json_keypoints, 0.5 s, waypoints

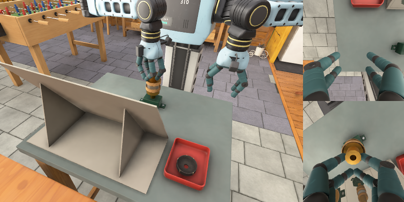R 423 34 141, -1 -1 -100, 39 92 -1, 26, tips 19 -21 131, 19 21 131, -19 7 126, -19 -7 126. L 385 283 153, 0 0 -100, 10 -100 0, 56, tips 19 36 131, 19 -37 131, -19 -36 131, -19 37 131. Base. Camera 900 278 458, -70 -34 -63, -46 89 3
{"right": {"points": [424.2, 35.2, 261.4, 414.3, 13.3, 141.6, 432.1, 55.5, 141.2], "thumb": [18.5, -21.5, 130.7], "index": [18.6, 20.5, 130.9], "middle": [-18.6, 7.0, 126.5], "ring": [-18.6, -7.0, 126.2]}, "left": {"points": [384.4, 282.9, 272.7, 388.7, 244.8, 152.7, 381.2, 320.9, 152.7], "thumb": [18.7, 36.1, 131.4], "index": [18.6, -36.6, 130.9], "middle": [-18.6, -36.3, 131.0], "ring": [-18.6, 36.8, 131.0]}, "base": [0.0, 0.0, 0.000]}

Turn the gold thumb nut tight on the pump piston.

{"right": {"points": [410.4, 25.4, 262.1, 394.3, 20.8, 142.3, 424.5, 28.1, 141.9], "thumb": [18.2, -8.0, 126.0], "index": [18.6, 1.4, 122.9], "middle": [-18.6, 2.1, 124.1], "ring": [-18.6, -2.4, 123.9]}, "left": {"points": [385.0, 283.3, 272.8, 388.7, 244.8, 152.9, 380.5, 321.1, 152.7], "index": [18.6, -37.5, 130.9], "middle": [-18.6, -37.2, 131.0], "ring": [-18.6, 37.4, 131.0]}}
